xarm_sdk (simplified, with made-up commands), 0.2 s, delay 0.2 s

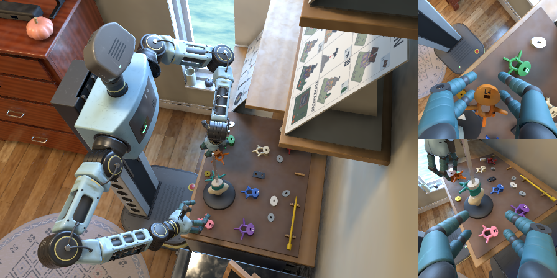R 337 -230 931, 38 66 -64, 86 -50 0, 59, tips 19 -38 131, 19 37 131, -19 37 131, -19 -37 131. L 319 82 867, -17 18 -97, 69 73 2, 35, tips 19 25 131, 19 -25 131, -19 -29 132, -19 29 132. Base. Camera 589 -631 2257, -19 47 -87, 97 24 -8
right.set_servo_cartesian([337.4, -229.9, 930.9, -179.6, -50.0, 59.4])
right.set_gripper_position(447)
right.move_thumb(19.0, -37.6, 131.2)
right.move_index(18.6, 37.4, 131.3)
right.move_middle(-18.6, 37.1, 131.2)
right.move_ring(-18.6, -37.1, 131.2)
left.set_servo_cartesian([319.2, 81.6, 867.3, 178.9, -14.4, 136.8])
left.set_gripper_position(263)
left.move_thumb(18.6, 25.3, 131.4)
left.move_index(18.6, -25.5, 130.9)
left.move_middle(-18.6, -29.2, 131.9)
left.move_ring(-18.6, 28.8, 131.8)
base.move(0.0, 0.0, 0.0)

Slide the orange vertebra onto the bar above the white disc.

right.set_servo_cartesian([337.3, -230.3, 930.8, -179.7, -50.0, 59.4])
right.move_thumb(19.0, -37.1, 131.2)
right.move_index(18.6, 37.1, 131.3)
right.move_middle(-18.6, 36.5, 130.9)
right.move_ring(-18.6, -36.5, 131.0)
left.set_servo_cartesian([284.1, 74.6, 914.1, 179.9, -10.8, 165.8])
left.set_gripper_position(265)
left.move_thumb(18.6, 25.4, 131.4)
left.move_index(18.6, -26.0, 130.9)
left.move_middle(-18.6, -16.2, 128.9)
left.move_ring(-18.6, 15.8, 128.8)
base.move(0.0, -0.1, 0.0)
